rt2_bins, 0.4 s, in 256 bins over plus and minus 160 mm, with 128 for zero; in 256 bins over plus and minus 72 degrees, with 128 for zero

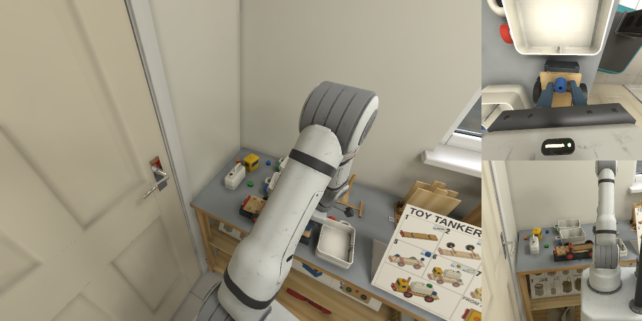R 71 -445 845, 14 2 -99, -31 95 -2, 33. Base. Head -51 39. Camera -23 84 1533, 49 -60 -63, -78 -63 0

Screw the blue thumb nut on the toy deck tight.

0 128 128 137 126 128 129 158 128 128 128 128 128
